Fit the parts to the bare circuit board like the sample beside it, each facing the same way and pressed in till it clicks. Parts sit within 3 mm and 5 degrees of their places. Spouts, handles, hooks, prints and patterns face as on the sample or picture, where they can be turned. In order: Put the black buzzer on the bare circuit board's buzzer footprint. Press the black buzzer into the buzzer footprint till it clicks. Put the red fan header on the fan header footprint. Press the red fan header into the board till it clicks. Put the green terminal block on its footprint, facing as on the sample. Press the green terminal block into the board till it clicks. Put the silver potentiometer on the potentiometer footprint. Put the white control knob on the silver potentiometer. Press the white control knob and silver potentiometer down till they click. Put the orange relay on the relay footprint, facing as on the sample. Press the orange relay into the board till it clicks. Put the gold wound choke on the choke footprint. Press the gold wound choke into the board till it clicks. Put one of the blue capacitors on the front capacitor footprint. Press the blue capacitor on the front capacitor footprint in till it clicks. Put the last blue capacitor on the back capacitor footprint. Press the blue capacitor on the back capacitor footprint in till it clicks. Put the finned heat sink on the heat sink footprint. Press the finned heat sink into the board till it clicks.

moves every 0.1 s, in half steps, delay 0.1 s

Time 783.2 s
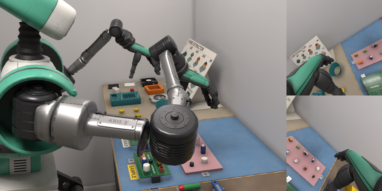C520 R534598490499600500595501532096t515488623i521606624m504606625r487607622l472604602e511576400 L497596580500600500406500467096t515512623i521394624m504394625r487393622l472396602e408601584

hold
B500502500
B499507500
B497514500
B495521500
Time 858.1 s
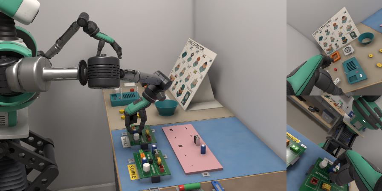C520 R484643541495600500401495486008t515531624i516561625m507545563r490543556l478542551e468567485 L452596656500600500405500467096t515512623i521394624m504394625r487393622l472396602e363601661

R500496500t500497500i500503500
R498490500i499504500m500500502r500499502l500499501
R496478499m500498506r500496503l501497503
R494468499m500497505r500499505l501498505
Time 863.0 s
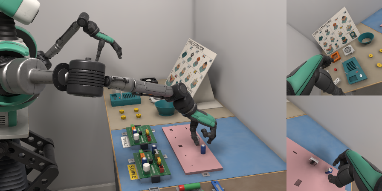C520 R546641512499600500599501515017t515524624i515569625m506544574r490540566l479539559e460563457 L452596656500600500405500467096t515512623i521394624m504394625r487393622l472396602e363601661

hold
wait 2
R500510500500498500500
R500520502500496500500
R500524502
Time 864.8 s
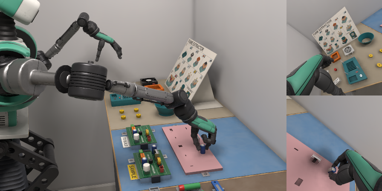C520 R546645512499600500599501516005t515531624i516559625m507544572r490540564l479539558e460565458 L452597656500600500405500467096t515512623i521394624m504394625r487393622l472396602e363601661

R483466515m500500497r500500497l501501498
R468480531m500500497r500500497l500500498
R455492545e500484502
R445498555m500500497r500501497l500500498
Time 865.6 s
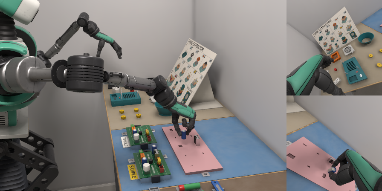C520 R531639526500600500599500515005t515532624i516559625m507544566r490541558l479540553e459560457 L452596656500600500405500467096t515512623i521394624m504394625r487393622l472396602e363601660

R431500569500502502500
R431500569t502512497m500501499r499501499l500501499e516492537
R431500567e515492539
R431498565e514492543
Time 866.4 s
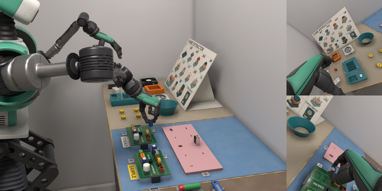C520 R501639555500600500599500514005t515532624i516559625m507545563r490542556l478542551e465558473 L452596656500600500405500467096t515512623i521394624m504394625r487393622l472396602e363601661

R478510522
R490504510
R495502503500502500500
R498500500
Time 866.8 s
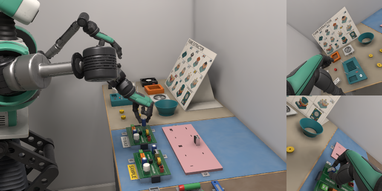C520 R494641562500600499599500514005t515532624i516559625m507545563r490542556l478542551e466559479 L452596656500600500405500467096t515512623i521394624m504394625r487393622l472396602e363601661

hold
hold
R502500500498500502500
R502502500495502503500
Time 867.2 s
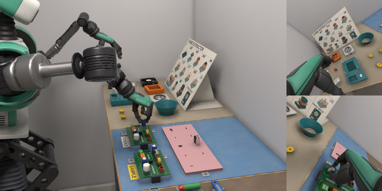C520 R493641562500600499599501513005t515532624i516559625m507545563r490542556l478542551e466559479 L452596656500600500405500467096t515512623i521394624m504394625r487393622l472396602e363601661

R500504500496502501500
R500506500
R500506498
R500506498
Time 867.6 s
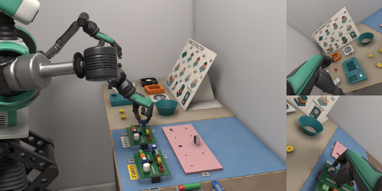C520 R494642562499600497599502512005t515532624i516559625m507545563r490542556l478542551e467560481 L452596656500600500405500467096t515512623i521394624m504394625r487393622l472396602e363601661

R500504500
R500504500
hold
hold
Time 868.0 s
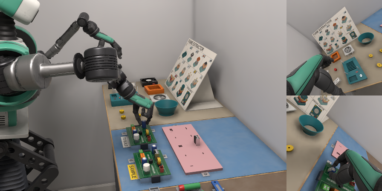C520 R494643562499600497599502512005t515532624i516559625m507545563r490542556l478542551e467560481 L452596656500600500405500467096t515512623i521394624m504394625r487393622l472396602e363601661

R500498500t501509498i501491498
Rt500503499i500497499
R500498500t500499500i500501500
Rt500499500
Rt500498500i500502500
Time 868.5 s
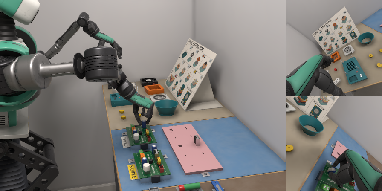C520 R494643562499600497599502512007t515530624i516560626m507545563r490542556l478542551e467560481 L452596656500600500405500467096t515512623i521394624m504394625r487393622l472396602e363601661

Rt500498500i500502500
R500496500t500495500i499506500m500500502r500499501l500499501
R500490500t500497500m500501504r500497503
R500478500t500499500m500500505r500499506l501498505
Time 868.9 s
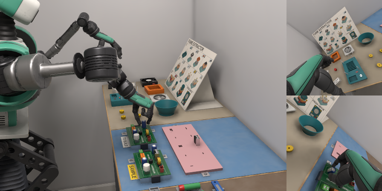C520 R494642562499600497599502512013t515527625i515564626m507545564r490542557l478541551e467560481 L452596656500600500405500467096t515512623i521394624m504394625r487393622l472396602e363601661

R504468501m499498507r500499505l501499504
R520476502502496498500l501498504
R532492504504494499500r500500502l500500504
R522506502504496499500m500500502r500500502
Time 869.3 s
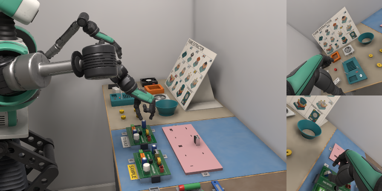C520 R496638562499600498599501513014t515527625i515567626m506543571r490540562l478539556e466558479 L452596656500600500405500467096t515512623i521394624m504394625r487393622l472396602e363601661

R508510499m500500502r500500502
R500514500m500500502r500500502l501500501
R498522500r500500502
R498526498
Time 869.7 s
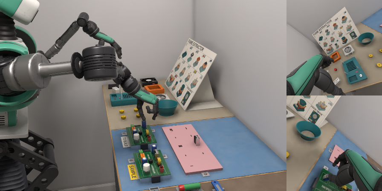C520 R499639563500600500599500515013t515527624i515567626m506543573r490540565l479539559e466559479 L451596656500600500405501467096t515512623i521394624m504394625r487393622l472396602e363601661

R500530498m500501501
R501532496
hold
Rt502500501
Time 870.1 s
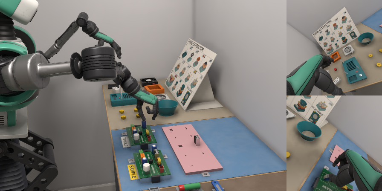C520 R498639563499600500599501515013t514527624i515567626m506544574r490540566l479539559e466559479 L451596656501600500405501467096t515512623i521394624m504394625r487393622l472396602e363601660

hold
R501528496
R501514496t503499501
R503498494
R512492490
R524486482
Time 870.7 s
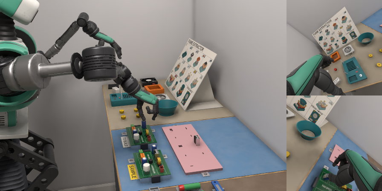C520 R499639563499600500599501515014t516527624i515567626m506544574r490540566l479539559e466559478 L452597656500600500405500467096t515512623i521394624m504394625r487393622l472396602e363601661

R539484466t499500500
R555488455e492492468
R569494447e491492470
R574498442e491498470
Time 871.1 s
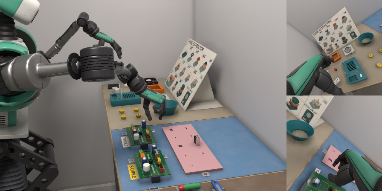C520 R505636558499600499599501515014t516526625i515567626m506544574r490540566l479539559e465558473 L452596656500600500405500467096t515512623i521394624m504394625r487393622l472396602e363601661

R576498441e491504470
R576500441e493508474
R574500440
R574502442
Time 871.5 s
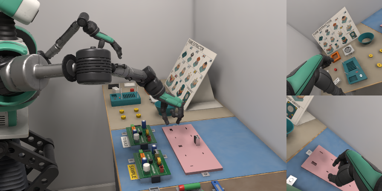C520 R524636544499600499599501515014t516526625i515567626m506544574r490540566l479539559e463558467 L452596656500600500405500467096t515512623i521394624m504394625r487393622l472396602e363601661

R569510444
R562518450
R547520464
R531520477
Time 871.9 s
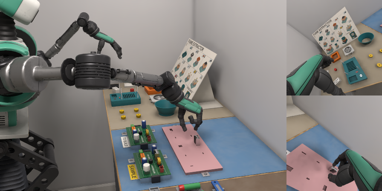C520 R539638532499600500599501515014t516526625i515567626m506544574r490540566l479539559e463561465 L452596656500600500405500467096t515512623i521394624m504394625r487393622l472396602e363601661

R514512488
hold
hold
hold
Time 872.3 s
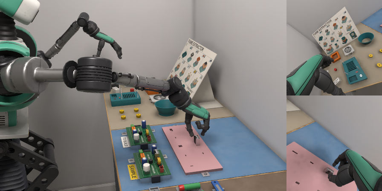C520 R543641529499600500599501515014t516526625i515567626m506544574r490540566l479539559e464563466 L452596656500600500405500467096t515512623i521394624m504394625r487393622l472396602e363601661

hold
R498510502
R498522502
R498524502
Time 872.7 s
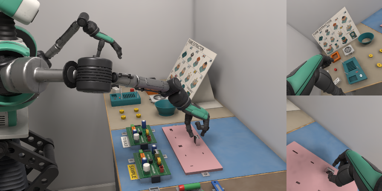C520 R543642529499600500599501515014t516526625i515567626m506544574r490540566l479539559e464564466 L452596656500600500405500467096t515512623i521394624m504394625r487393622l472396602e363601661

R500520500t499504500i500495500
R500514500t500506500i501493500
R500506500t500506500i501493500
Rt500505500i501493500
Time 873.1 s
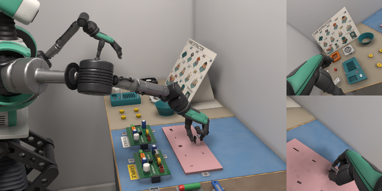C520 R543646529499600500599501515009t515529625i515563626m506544574r490540566l479539559e464566467 L452596656500600500405500467096t515512623i521394624m504394625r487393622l472396602e363601661

R500500498t500505500i501493500
Rt500501499i500497499
Rt500506498i501494497m500500499
Rt501510497i502490496m500500497r500500497l500500498
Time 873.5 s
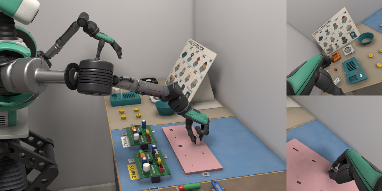C520 R543646529499600500599501515004t515532625i516558626m506544574r490540566l479539559e464566467 L452596656500600500405500467096t515512623i521394624m504394625r487393622l472396602e363601661

R500496500t501513496i502488496
R500476500m500500497r500500497l501500497
R496454501m500500497r500500497
R484442507m500500497l501501498
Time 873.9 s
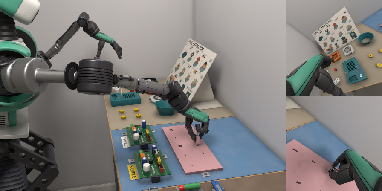C520 R543643529499600500599501515002t515534624i516558626m506544571r490540562l479539557e464565467 L452596656500600500405500467096t515512623i521394624m504394625r487393622l472396602e363601661

R466444518m500500497r500500497l500500498
R444462530
R424486539m500500497r500501497l500500498e494478491
R411498545500502502500
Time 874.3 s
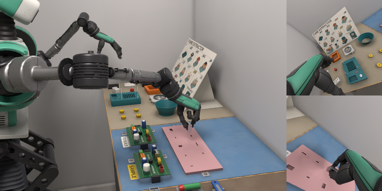C520 R534634534500600500599500515002t515534624i516558626m506544568r490540559l479539554e462560463 L452596656500600500405500467096t515512623i521394624m504394625r487393622l472396602e363601661

R406500548m500500497r500501498l500501498
R404500549
R406500548m500500497r500501499l500501498
R408500546
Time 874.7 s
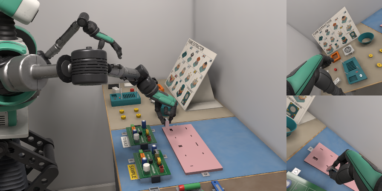C520 R513633544500600500599500514002t515534624i516558626m506544565r490541557l478540552e461557463 L452596656500600500405500467096t515512623i521394624m504394625r487393622l472396602e363601661

R415502543
R435514533m500501499r500501499l500501500
R457526523500502500500
R480534511
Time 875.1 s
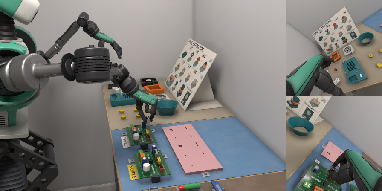C520 R497636552500600499599500514002t515534624i516558626m506545562r490542556l478541551e463557467 L452596656500600500405500467096t515512623i521394624m504394625r487393622l472396602e363600660

R493532503500500502500
R500520500e503502507
hold
R500500500
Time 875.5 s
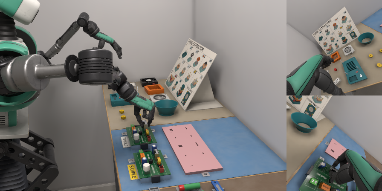C520 R495641552499600499599501513003t515534624i516558626m506545562r490542556l478542551e464559470 L452597656500600500405500467096t515512623i521394624m504394625r487393622l472396602e363601661

hold
hold
R498500500500500498500
R498500500503500496500
R498504500
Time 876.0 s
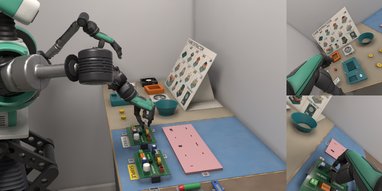C520 R495641553500600499599500513003t515534624i516558626m506545562r490542556l478542551e464559470 L452596656500600500405500467096t515512623i521394624m504394625r487393622l472396602e363601661

R500506500
R500506500
R500506500
R500504500
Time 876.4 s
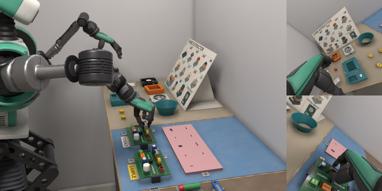C520 R495642553501600501599499513003t515534624i516558626m506545562r490542556l478542551e464560470 L452596656500600500405500467096t515512623i521394624m504394625r487393622l472396602e363601661

R500504500
hold
hold
R500498500t501508498i501491497
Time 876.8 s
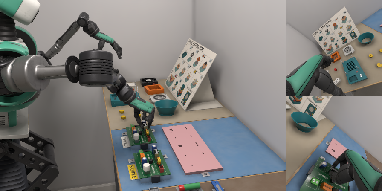C520 R495643553501600501599499513003t515534624i516558626m506545562r490542556l478542551e465560470 L452596656500600500405500467096t515512623i521394624m504394625r487393622l472396602e363601661

Rt500503499i500497499
Rt500499500i500501500
R498498500t500499500i500501500
R498494500t500498500i500502500
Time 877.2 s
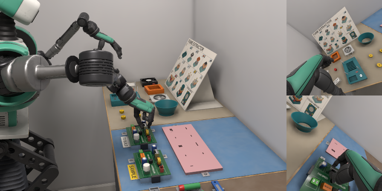C520 R495643553501600501599499513004t515533624i516559626m506545562r490542556l478542551e465560470 L452596656500600500405500467096t515512623i521394624m504394625r487393622l472396602e363601661

R500490500t500498500i500502500
R502478500t500496500i499506500m500500502r500499501l500499501
R506468501i499505500m500497504r500497503l500500503
R518476501498498500500t500499500m500499505r500498506l500499504
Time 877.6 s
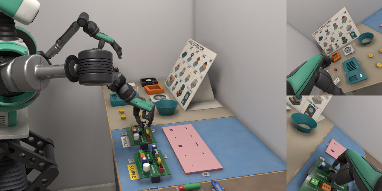C520 R495642553501600500599499513007t515531624i516561626m506545562r490542556l478542551e464559469 L452596656500600500405500467096t515512623i521394624m504394625r487393622l472396602e363601661

R528492501498496502500i500500499m500499508
R522504502r500500503l501498504
R508512501m500500505r500500502
R500516500r500500502l501499503
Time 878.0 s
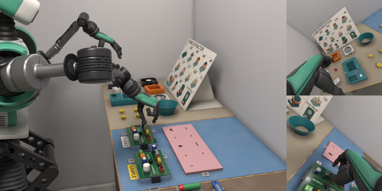C520 R500638553500600499599500515010t515529624i515565625m507543571r490540562l478540556e464558470 L452596656500600500405500467096t515512623i521394624m504394625r487393622l472396602e363601661

R498522498m500500502r500500502
R498528498r500500502l500500502
R500532498r500500502
R501532496t502498501
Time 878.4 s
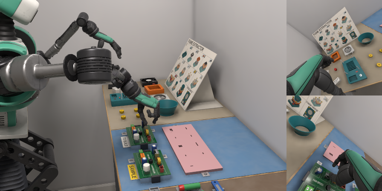C520 R499639554500600500599500515009t514530624i515565625m507543573r490540564l479539559e464559470 L451596656501600500405501467096t515512623i521394624m504394625r487393622l472396602e363601661

hold
hold
Rt503497502
R501530496
R501514496t504497502
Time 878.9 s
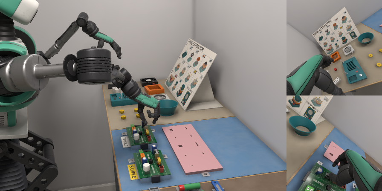C520 R499639554500600500599500515009t513530623i515565625m507543574r490540566l478539560e464559470 L451596656501600500405501467096t515512623i521394624m504394625r487393622l472396602e363601661

R501496494t504492502i500504501
R503480486t504484501i500510500
R502464476t502484500i500510500
R503456462t499494499
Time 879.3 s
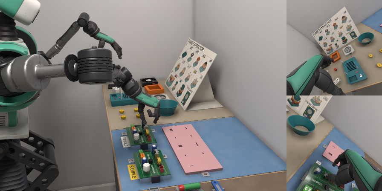C520 R500637552499600499599501515018t517523626i515569626m507543574r490540566l478539560e464558468 L452597656500600500405500467096t515512623i521394624m504394625r487393622l472396602e363601661

R505456452t497501499
R509454449e473480448
R509452451e472482452
R508458459e473490458
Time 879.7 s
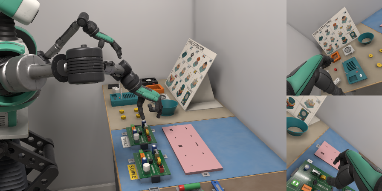C520 R501629544500600500599500515027t516517625i515575625m507543574r490540566l478539560e459554458 L451596656500600500405500467096t515512623i521394624m504394625r487393622l472396602e363601661

R505470470e481496470
R501486484e490498486
R501494496
hold
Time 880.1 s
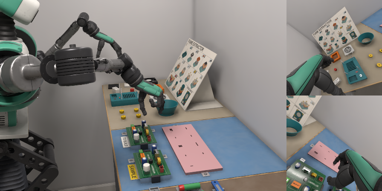C520 R503621536500600500599500515026t515518624i515576625m507543574r490540566l478539560e455553451 L452596656500600500405500467096t515512623i521394624m504394625r487393622l472396602e363601661

R500500500
hold
hold
hold
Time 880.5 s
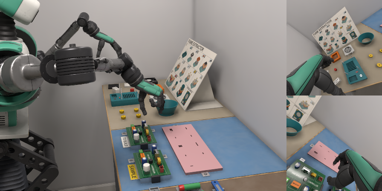C520 R503621536500600499599500515026t515518624i515576625m507543574r490540566l478539560e455553451 L452596656500600500405500467096t515512623i521394624m504394625r487393622l472396602e363601661

hold
hold
hold
hold
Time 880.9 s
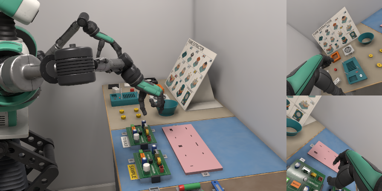C520 R503621536500600499599500515026t515518624i515576625m507543574r490540566l478539560e455553451 L452596656500600500405500467096t515512623i521394624m504394625r487393622l472396602e363601661

done
